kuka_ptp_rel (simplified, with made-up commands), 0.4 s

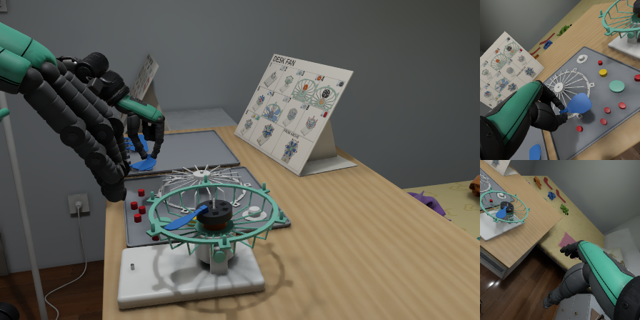R joints 105 79 -50 126 -80 90 -154, 419 -239 322, 0 0 -100, 91 42 0, 96, tips 15 -12 123, 21 106 124, 4 106 125, -13 107 122, -28 104 102. L joints 104 130 -92 139 77 -53 23, 351 435 111, 2 -3 -100, -99 -15 -2, 0, tips 15 -35 124, 16 -56 125, 7 -44 65, -10 -42 57, -22 -42 52. Torso joints 160. Base. Camera 574 -510 442, -2 94 -34, 100 2 -1

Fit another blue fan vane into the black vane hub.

R: PTP_REL {A1 0.21, A2 -0.07, A3 0.18, A4 -0.09, A5 0.14, A6 0.24, A7 0.02}
L: PTP_REL {A1 3.13, A2 -19.29, A3 2.06, A4 -6.89, A5 20.81, A6 -3.99, A7 -27.82}
SET_torso({t1 -1.2})
